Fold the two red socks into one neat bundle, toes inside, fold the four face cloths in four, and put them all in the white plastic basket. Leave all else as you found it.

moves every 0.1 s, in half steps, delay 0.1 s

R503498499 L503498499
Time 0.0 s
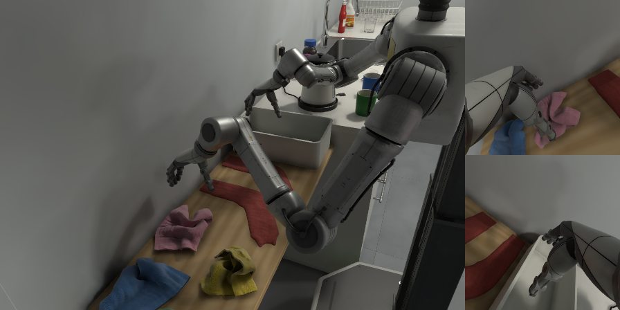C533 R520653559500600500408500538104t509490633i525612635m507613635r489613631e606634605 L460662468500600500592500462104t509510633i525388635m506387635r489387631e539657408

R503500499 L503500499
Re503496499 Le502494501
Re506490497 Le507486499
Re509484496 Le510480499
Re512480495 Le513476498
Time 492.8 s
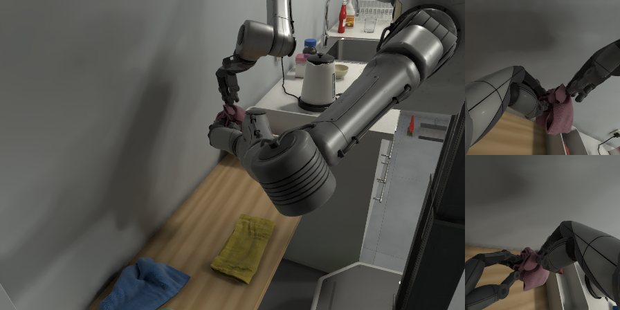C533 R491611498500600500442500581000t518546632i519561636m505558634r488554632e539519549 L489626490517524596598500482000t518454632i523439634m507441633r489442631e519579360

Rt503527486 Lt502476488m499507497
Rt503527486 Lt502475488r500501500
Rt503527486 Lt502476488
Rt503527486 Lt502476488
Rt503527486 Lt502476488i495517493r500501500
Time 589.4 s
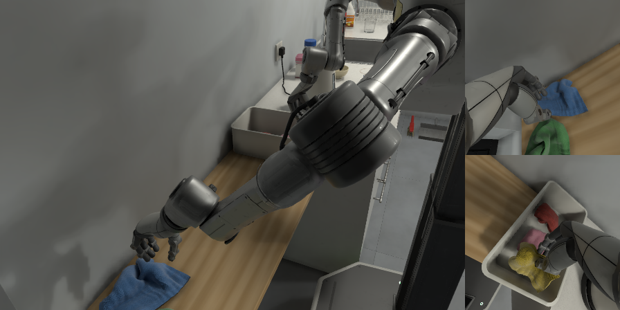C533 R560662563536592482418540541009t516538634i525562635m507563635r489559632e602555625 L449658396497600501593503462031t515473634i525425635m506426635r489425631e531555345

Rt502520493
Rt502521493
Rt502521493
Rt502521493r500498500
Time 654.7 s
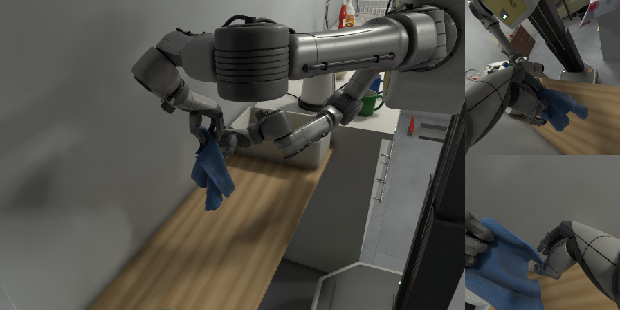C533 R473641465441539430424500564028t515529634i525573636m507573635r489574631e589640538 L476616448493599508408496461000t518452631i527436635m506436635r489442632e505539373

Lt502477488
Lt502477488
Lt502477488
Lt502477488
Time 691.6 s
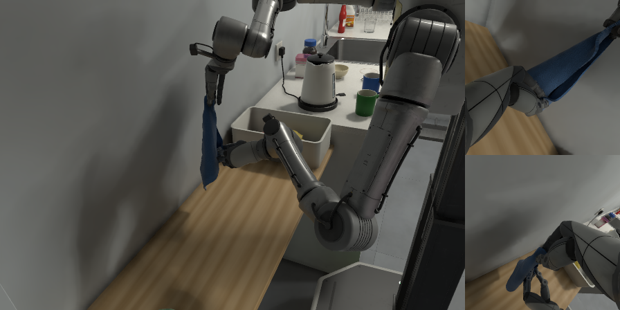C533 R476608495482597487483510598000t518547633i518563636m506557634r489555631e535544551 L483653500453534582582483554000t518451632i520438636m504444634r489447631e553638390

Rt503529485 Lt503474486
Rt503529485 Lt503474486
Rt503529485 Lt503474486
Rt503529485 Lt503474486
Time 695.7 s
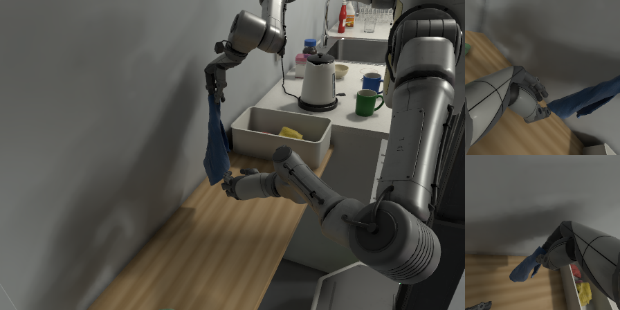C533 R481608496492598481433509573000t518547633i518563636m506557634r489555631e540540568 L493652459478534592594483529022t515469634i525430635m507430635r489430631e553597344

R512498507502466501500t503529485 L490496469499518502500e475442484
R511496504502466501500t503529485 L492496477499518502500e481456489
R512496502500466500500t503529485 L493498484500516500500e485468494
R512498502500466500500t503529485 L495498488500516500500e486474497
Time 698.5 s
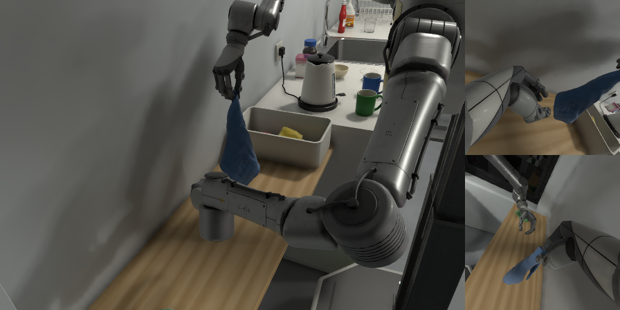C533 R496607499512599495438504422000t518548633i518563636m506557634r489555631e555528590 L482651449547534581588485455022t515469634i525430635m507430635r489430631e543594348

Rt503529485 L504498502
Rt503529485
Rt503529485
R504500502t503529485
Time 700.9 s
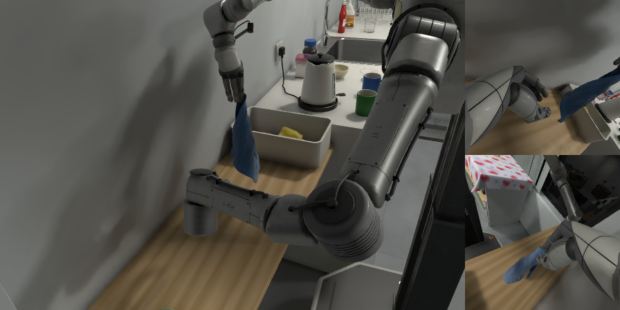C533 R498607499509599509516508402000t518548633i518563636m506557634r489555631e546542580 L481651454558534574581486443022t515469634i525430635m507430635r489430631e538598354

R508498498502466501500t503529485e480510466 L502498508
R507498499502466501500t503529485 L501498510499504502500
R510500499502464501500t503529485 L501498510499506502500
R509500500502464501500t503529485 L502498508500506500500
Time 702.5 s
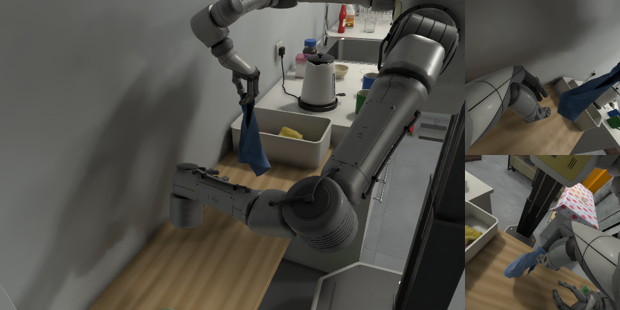C533 R502608498491599513591513461000t518548633i518563636m506557634r489555631e538545562 L481652459569534564571487431022t515469634i525430635m507430635r489430631e530602362

R509498500501466503500t503529485e494498478 L502498508
R509498500499466502500t503529485e494500481 L500498509499504502500
R508498502499466502500t503529485 L500498509499506502500
R510500503501466503500t503529485 L501498510500506500500
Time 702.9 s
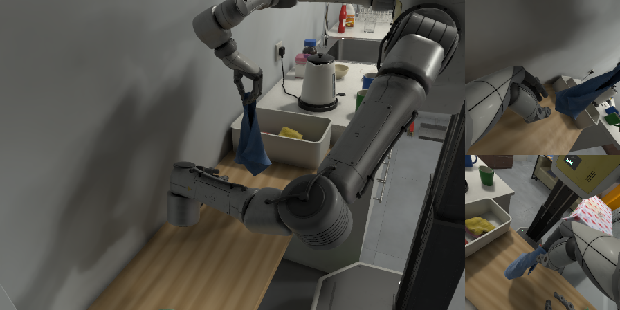C533 R503608498487599509598515485000t518548633i518563636m506557634r489555631e537544560 L480652461571534562569487428022t515469634i525430635m507430635r489430631e529602364

R508500502501464503500t503529485e496490482 L504498509500506500500
R509500500500466500500t503529485e497478480 L502498508500506500500
R509498500499470502500t503529485e497480485 L502498505
R509498500499474502500t503529485e496490486 L502498505500504500500
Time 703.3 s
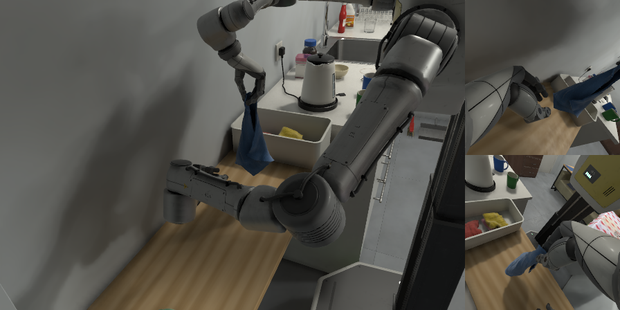C533 R504608498484599506598516510000t518548633i518563636m506557634r489555631e537541557 L480652462574534559565487426022t515469634i525430635m507430635r489430631e527603366

R506498501499478502500t503529485e498486487 L503498506
R505498503500482500500t503529485e499480486 L503498506500504500500
R505498503500484500500t503529485e501478489 L503498504
R506498501500488500500t503529485 L503498504
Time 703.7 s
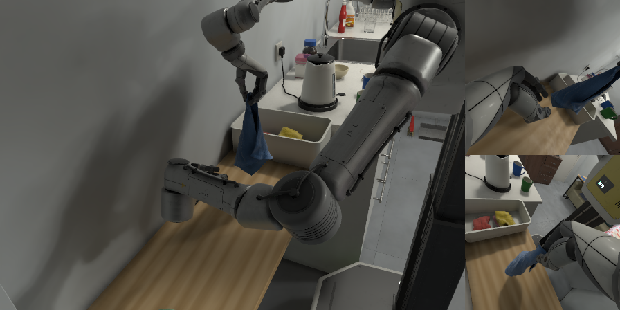C533 R504608498482598502596516525000t518548633i518563636m506557634r489555631e537537556 L480652463575534557563487424022t515469634i525430635m507430635r489430631e526603368

R504496500499492502500t503528485 L503496504
R504498500499494502500t503528485
Rt503528485
Rt503529485
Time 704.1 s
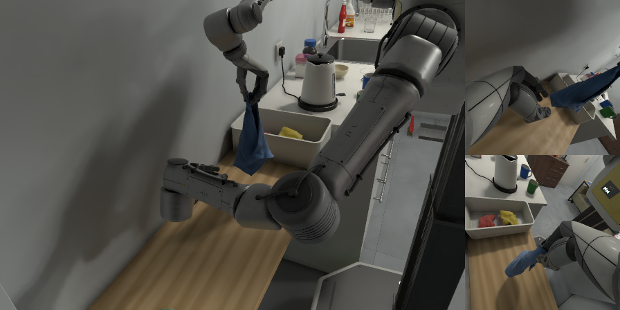C533 R504608497482598501594517530000t518548633i518563636m506557634r489555631e537536556 L480652463575534557563487424022t515469634i525430635m507430635r489430631e526603368

Rt503529485
Rt503528485
Rt503528485
Rt503528485
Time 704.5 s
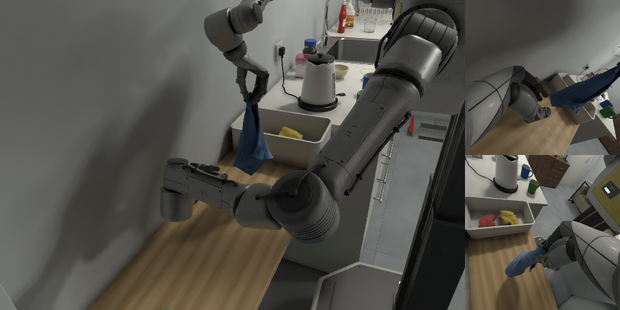C533 R504608497482598501594517530000t518548633i518563636m506557634r489555631e537536556 L480652463575534557563487424022t515469634i525430635m507430635r489430631e526603368

Rt503529485
Rt503529485
Rt503528485
R504498502t503528485
Rt503528485
Rt503529485
Rt503529485 L504498502499502502500
R504498502501500498500t503528485 L504498505
R504498502502500496500t503528485 L504498509500504500500
R504500502505500496500t503528485 L504498514500508500500
R504500502506500494500t503529485 L506498519500510500500
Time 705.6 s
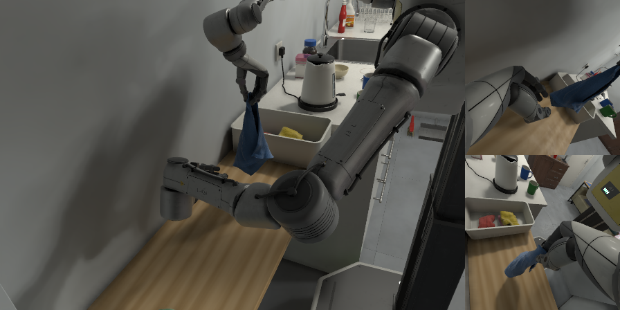C533 R504608497483599502594515530000t518548633i518563636m506557634r489555631e537537554 L481652464576534555562487422022t515469634i525430635m507430635r489430631e524604370

R504500502504500493500t503529485e495498477 L506498522500510500500
R504500502505500491500t503528485e497490473 L505496523498512499500
R504500502507500492500t503528485e495490468 L507496524497512501500
R504498502507500492500t503528485e495492468 L507496524499512502500
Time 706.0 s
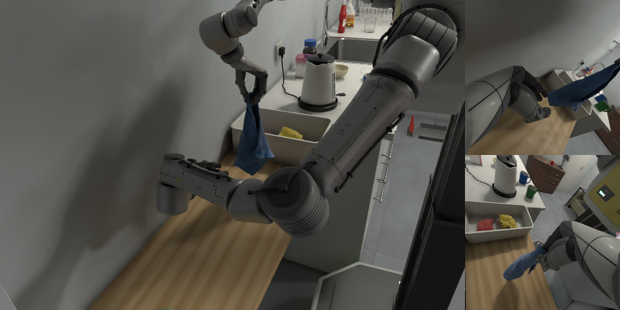C533 R505609498489599506595509531000t518548633i518563636m506557634r489555631e536535550 L481652468581534548555486418022t515469634i525430635m507430635r489430631e521604375

R504500502507502492500t503529485e497492469 L507498524500512500500
R504500502507502492500t503529485 L506496526500514500500
R503500504505500491500t503528485e495498468 L505498523499512502500
R503500504505500491500t503528485e498494470 L505498521499510502500
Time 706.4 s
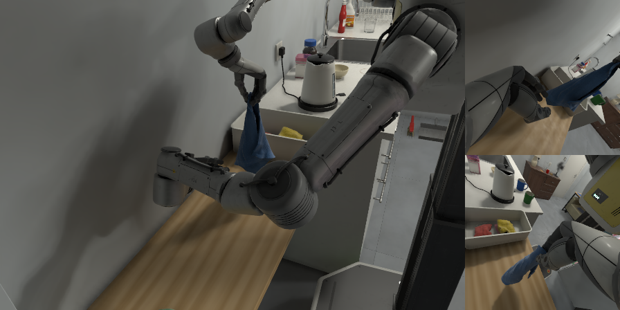C533 R505609498495599510595502530000t518548633i518563636m506557634r489555631e535533545 L482652473585534541547486413022t515469634i525430635m507430635r489430631e517605381

R504498502505500496500t503528485 L505498516500508500500
R504498500504500497500t503528485 L504496514500506500500
R504498502501500498500t503528485 L505496507
Rt503528485
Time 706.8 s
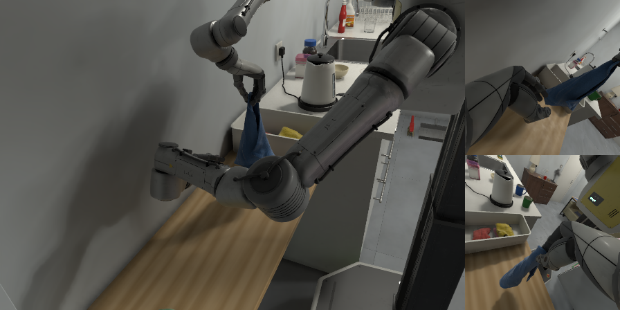C533 R505609498499599513595497530000t518548633i518563636m506557634r489555631e535532542 L483652476587534536542486411022t515469634i525430635m507430635r489430631e515605385

Rt503528485
Rt503528485
Rt503528485
Rt503528485 L504498502
Rt503528485
R506500501t503528485
Rt503528485
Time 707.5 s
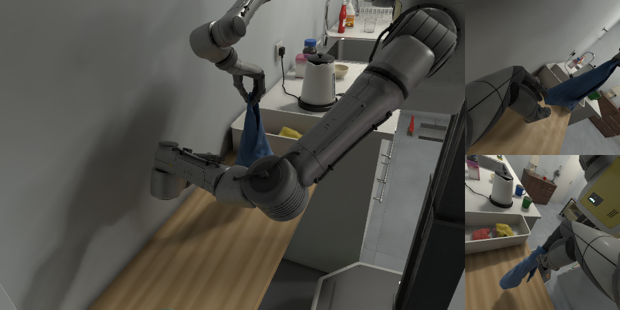C533 R505609498499599513595497530000t518548633i518563636m506557634r489555631e535533542 L483652476587534536543486411022t515469634i525430635m507430635r489430631e515605385

R504498502t503528485
Rt503528485
Rt503528485
Rt503528485
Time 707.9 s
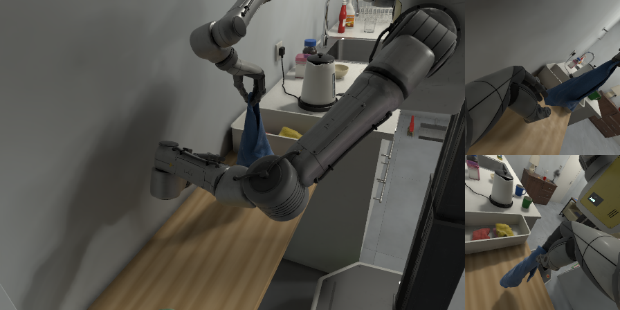C533 R505609498499599513595497530000t518548633i518563636m506557634r489555631e535533542 L483652476587534536543486411022t515469634i525430635m507430635r489430631e515605385

Rt503528485
Rt503528485
Rt503528485
Rt503528485
Rt503528485
Rt503528485 L504498502t500501500i500499500m500499500r500499500
Rt503528485 L506498506502502501500
Rt503528485 L509496512502506501500
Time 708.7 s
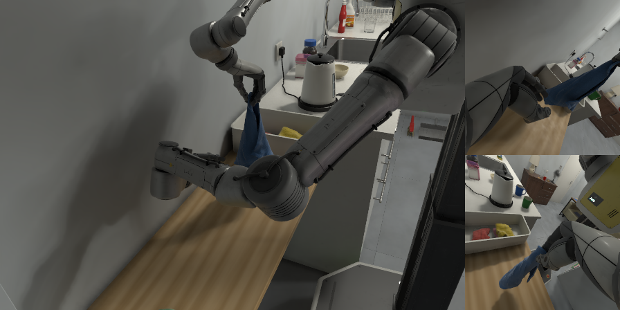C533 R505609498499599513595497530000t518548633i518563636m506557634r489555631e535533542 L483652476587534536542486410023t515469634i525430635m507429635r489429631e515606385

Rt503528485 L514496517502508501500
Rt503528485 L516496520502508501500
Rt503528485 L517496523504508502500
Rt503528485 L520496522504508502500
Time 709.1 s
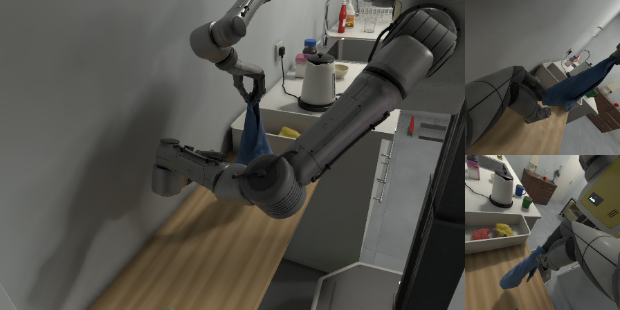C533 R505609499499599513595497530000t518548633i518563636m506557634r489555631e535533542 L486652480589534531537488408024t515469634i525429635m507429635r489429631e515607388

Rt503528485 L521496520504508502500
Rt503528485 L522496521502508501500
Rt503528485 L523496520502506501500
Rt503528485 L523498517502504501500
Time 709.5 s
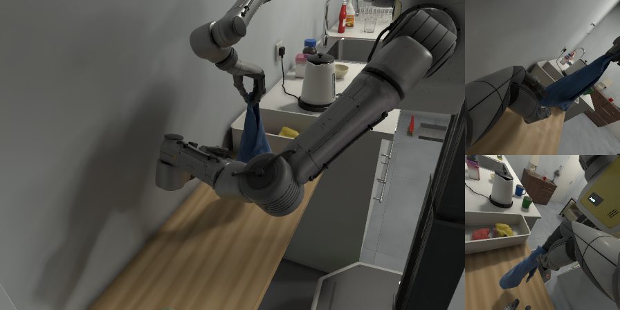C533 R505609498499599513595497530000t518548633i518563636m506557634r489555631e535533542 L490652484590534527532490406024t515469634i525429635m507429635r489429631e514608391

Rt503528485 L524498515502504501500
Rt503528485 L524496515
Rt503528485 L524496515
Rt503528485 L525498513e499500502
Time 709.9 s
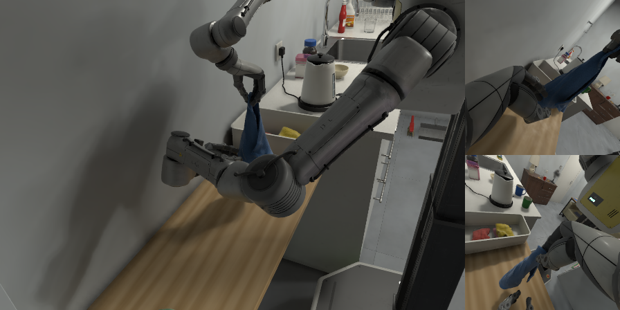C533 R505609498499599513595497530000t518548633i518563636m506557634r489555631e535533542 L494652487590534526530491405024t515469634i525429635m507429635r489429631e515609391

Rt503528485 L526498512
Rt503528485 L526498510
Rt503528485 L527498508
Rt503528485 L528500506
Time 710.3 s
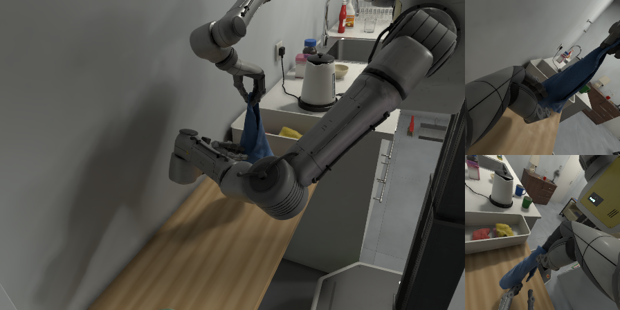C533 R505609498499599513595497530000t518548633i518563636m506557634r489555631e535533542 L499652489590534526530491405024t515469634i525429635m507429635r489429631e516609389

Rt503528485 L529500505
Rt503528485 L529498502
Rt503528485 L527498501
Rt503528485 L523498499
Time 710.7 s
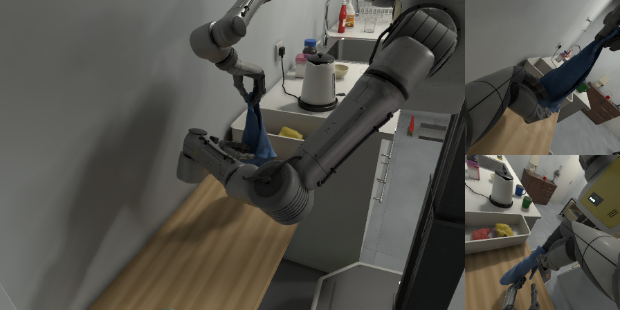C533 R505609498499599513595497530000t518548633i518563636m506557634r489555631e535533542 L504652489590534526530491405024t515469634i525429635m507429635r489429631e518610386

Rt503528485 L519498499
Rt503528485 L513498501
Rt503528485
Rt503528485
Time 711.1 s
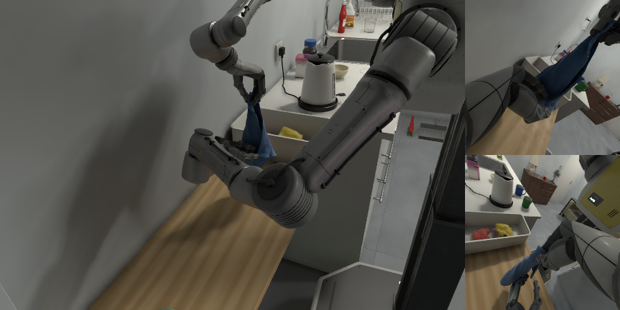C533 R505609498499599513595497530000t518548633i518563636m506557634r489555631e535533542 L507652489590534526530491405024t515469634i525429635m507429635r489429631e519610385

Rt503528485
Rt503528485
Rt503528485
Rt503528485
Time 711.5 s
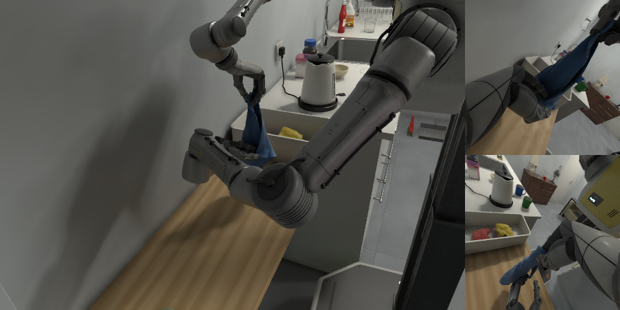C533 R505609498499599513595497530000t518548633i518563636m506557634r489555631e535533542 L507652489590534526530491405024t515469634i525429635m507429635r489429631e519610385

Rt503528485
Rt503528485
Rt503528485
Rt503528485
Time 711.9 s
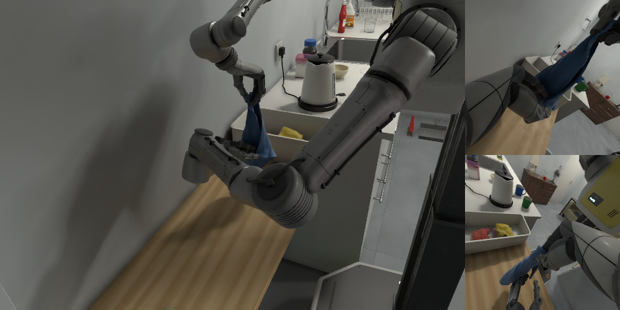C533 R505609498499599513595497530000t518548633i518563636m506557634r489555631e535533542 L507652489590534526530491405024t515469634i525429635m507429635r489429631e519610385

Rt503528485
Rt503528485
Rt503528485
Rt503528485
Rt503528485
Rt503528485
Rt503528485 L504498500502502501500
Rt503528485 L511498501506506501500
Rt503528485 L515498501506508501500
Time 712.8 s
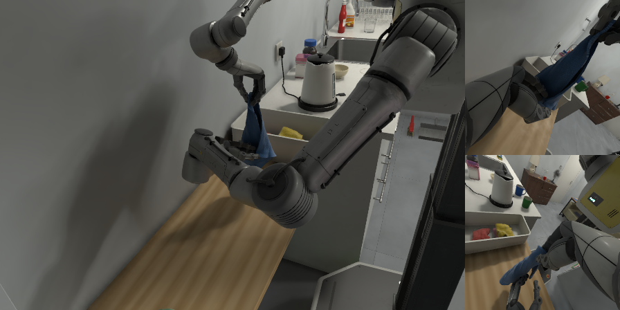C533 R505609498499599513595497530000t518548633i518563636m506557634r489555631e535533542 L507652489590534525529492405024t515469634i525429635m507429635r489429631e520611385

Rt503528485 L520498502
Rt503528485 L520498502t500498500i500502500m500502500r500502500
Rt503528485 L520498502t500496499i499501500m500501500r500505500
Rt503528485 L518498501t500500501i500499500r500501500
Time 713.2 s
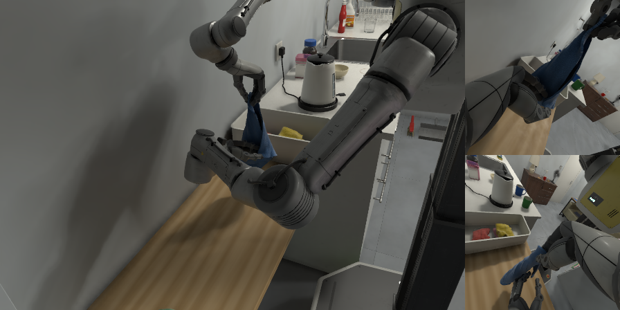C533 R505609499499599513595497530000t518548633i518563636m506557634r489555631e535533542 L510652489591534523527495404023t515469634i525430635m507429635r489429631e520612385

Rt503528485 L519498499t499500500i500499500r500501500
Rt503528485 L516498500t500493498i500504499m500502499r500503500
Rt503528485 L513498501t500498500i500502500m500502500r500502500
Rt503528485 L511498501t500499500i500499500m499500500
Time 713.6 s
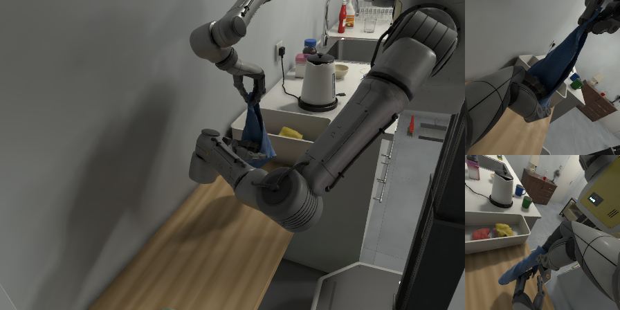C533 R505609498499599513595497530000t518548633i518563636m506557634r489555631e535533542 L513652489591534523527495404017t516465633i525432635m507431635r489433631e522612383

Rt503528485 L508498502t500491498i499503499m500502500r500501500
Rt503528485 L506498501t500500501i500501500m500501500r500499500
Rt503528485 Lt500498500i500501500m500501500r500501500
Rt503528485 Lt500492497i500505499m500503499r500503500
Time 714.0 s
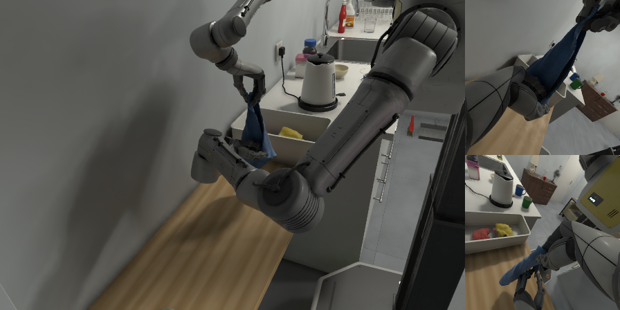C533 R505609498499599513595497530000t518548633i518563636m506557634r489555631e535533542 L514652489591534523527495404012t517461634i524433634m507433635r489433631e522612383

Rt503528485 Lt499503501i500501501m500501501r500499500
Rt503528485 Lt499505501
Rt503528485 Lm500499501
Rt503528485
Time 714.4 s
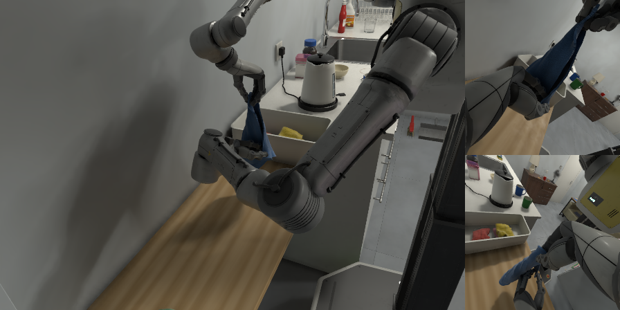C533 R505609498499599513595497530000t518548633i518563636m506557634r489555631e535533542 L514652489591534523527495404014t516464634i525434635m507434636r489433631e522612383

Rt503528485
Rt503528485
Rt503528485
Rt503528485
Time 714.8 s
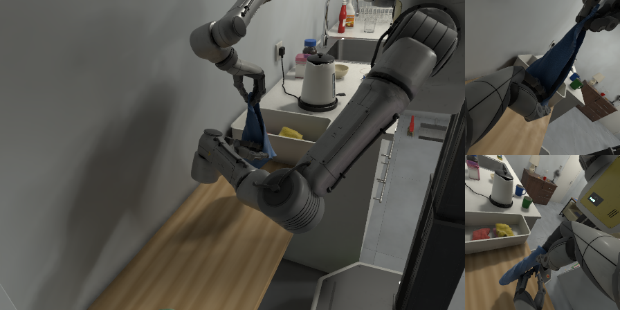C533 R505609498499599513595497530000t518548633i518563636m506557634r489555631e535533542 L514652489591534523527495404015t516465634i525434636m507433636r489432631e522612383

Rt503528485
Rt503528485
Rt503528485
Rt503528485 Lt500499500i500502500m500502500r500501500
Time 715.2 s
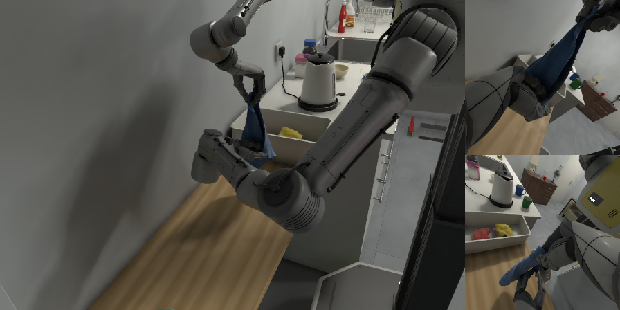C533 R505609498499599513595497530000t518548633i518563636m506557634r489555631e535533542 L514652489591534523527495404015t516465634i525434636m507434636r489432631e522612383

Rt503528485 L504498502t500498500m500501500r500505500
Rt503528485 L503498504t501492498i500505499m500503499r500507500
Rt503528485 L502500505t500498500i500503500m500503500r500502500
Rt503528485 L502500505t500497500i500504500m500505500r500502500
Rt503528485 Lt500499501i500504500m500505500r500504500
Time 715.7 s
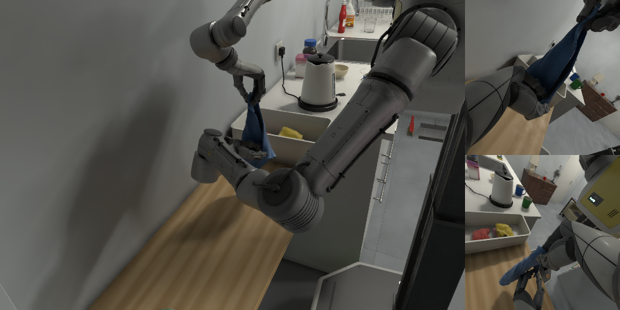C533 R505609498499599513595497530000t518548633i518563636m506557634r489555631e535533542 L514652489591534523527495404007t517461634i525438636m507438635r489437631e522612384

Rt503528485 L503498504t500497501i500505500m500505500r500505500
Rt503528485 L503498504t501496500i500505500m500505500r500506500
Rt503528485 Lt501495500i500505500m500505500r500506500
Rt503528485 Lt501494500i500506499m500506500r500506500
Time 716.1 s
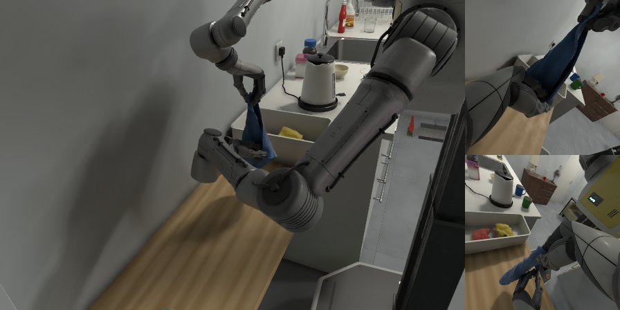C533 R505609498499599513595497530000t518548633i518563636m506557634r489555631e535533542 L514652490591534523527495404000t517459635i525443636m507443636r489444632e522612384

Rt503528485 L504498502i500507498m500506499r500505500
Rt503528485 Lt501490497i499507498m500504498
Rt503528485 L504498502502500501500t503475490i496514494m499509495
Rt503528485 Lt505463483i494520491m499513493
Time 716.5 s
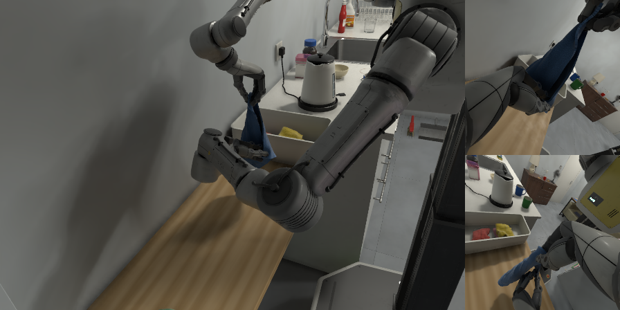C533 R505609498499599513595497530000t518548633i518563636m506557634r489555631e535533542 L514652490591534523527495404000t517459636i526445636m507444637r489449632e522613384

Rt503528485 Lt505461481i494521490
Rt503528485 Lt505462481m498513493
Rt503528485 Lt505462481
Rt503528485 Lt505462481
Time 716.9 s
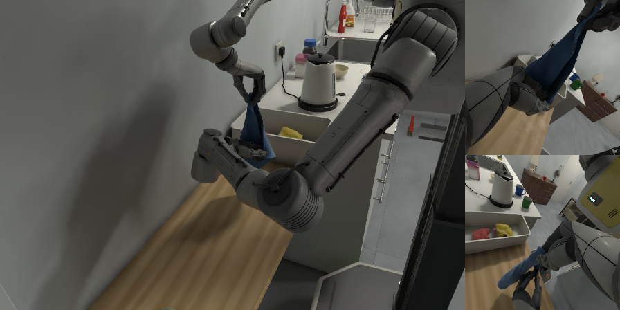C533 R505609498499599513595497530000t518548633i518563636m506557634r489555631e535533542 L514652490591534524527495404000t517458635i525445636m507444637r489449632e522613384

Rt503528485 Lt505462481
Rt503528485 Lt505463482
Rt503528485 Lt505463482
Rt503528485 Lt505463482
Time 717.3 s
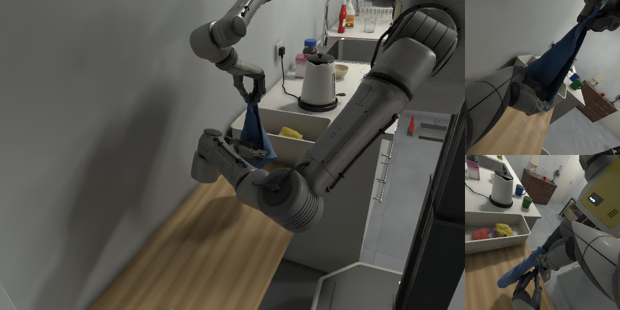C533 R505609498499599513595497530000t518548633i518563636m506557634r489555631e535533542 L514652490591534524527495404000t517458635i525445636m507445636r489449632e522613384

Rt503528485 Lt505463482
Rt503528485 Lt505463482
Rt503528485 Lt505463482
Rt503528485 Lt505463482
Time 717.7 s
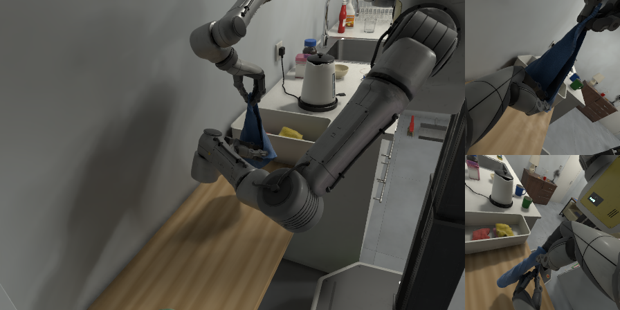C533 R505609498499599513595497530000t518548633i518563636m506557634r489555631e535533542 L514652490591534524527495404000t517458635i525445636m507445636r489449632e522613384

Rt503528485 Lt505463482
Rt503528485 Lt505463482
Rt503528485 Lt505463482
Rt503528485 Lt505463482
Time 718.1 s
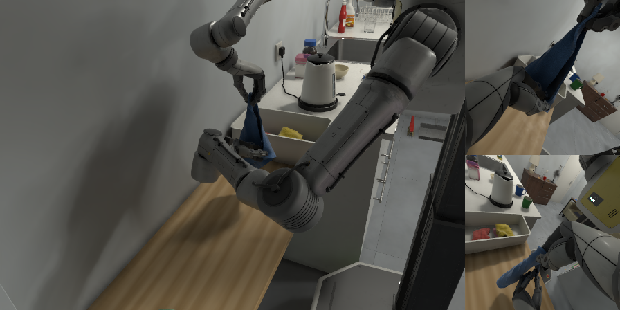C533 R505609498499599513595497530000t518548633i518563636m506557634r489555631e535533542 L514652490591534524527495404000t517458635i525445636m507445636r489449632e522613384

Rt503528485 Lt505463482
Rt503528485 Lt505463482
Rt503528485 Lt505463482
Rt503528485 Lt505463482
Rt503528485 Lt505463482
R504498500500502500500t503528485 Lt505463482
R504498502501506498500t503528485 L503498499497498501500t505463482
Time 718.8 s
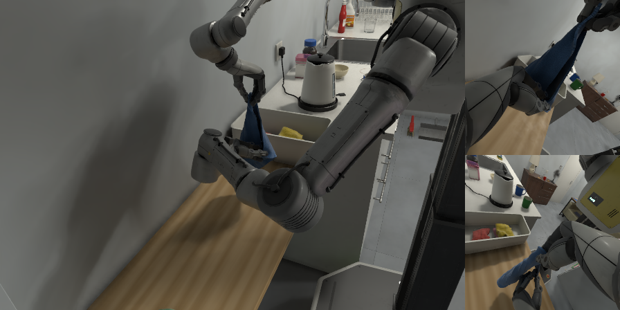C533 R505609498499599513595497530000t518548633i518563636m506557634r489555631e535533542 L514652490591534524527495404000t517458635i525445636m507445636r489449632e522613384

R504498502501512498500t503528485 Lt505463482
R504498502500518500500t503529485 L502498496500496500500t505463482
R504498502499520502500t503529485 L500496496t505463482
R504498505499520502500t503528485 L500496496500496500500t505463482
